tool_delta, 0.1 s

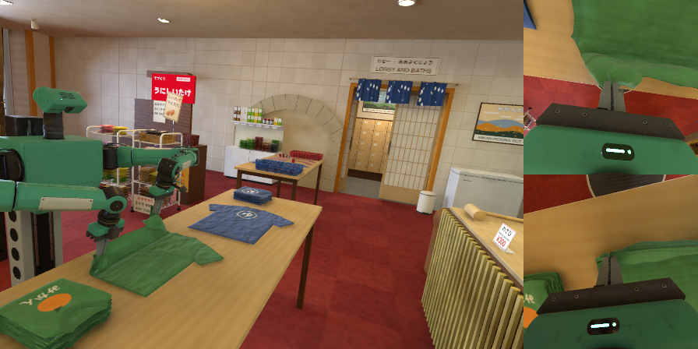R -516 518 934, -27 96 10, 36 0 93, 2. L -419 451 1204, -25 96 10, -37 0 -93, 3. Base. Camera 593, 2 20 98, 100 -10 0

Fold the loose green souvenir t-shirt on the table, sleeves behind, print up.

R484500499500511500499 L534499494499491496498
